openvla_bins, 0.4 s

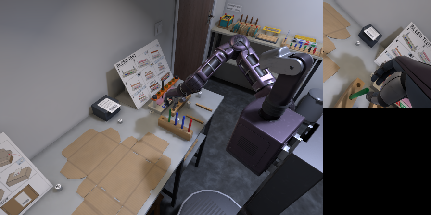R 46 -8 989, -3 73 68, -83 -40 39, 20, tips 13 23 105, 20 55 105, 5 56 106, -8 34 55, -18 33 49. Base. Camera 843, 3 -73 -69

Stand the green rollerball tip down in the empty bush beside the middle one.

128 146 144 128 128 128 30 128 133 128 128 125 129 128 123 129 128 128 128 128 128 128 128 128 128
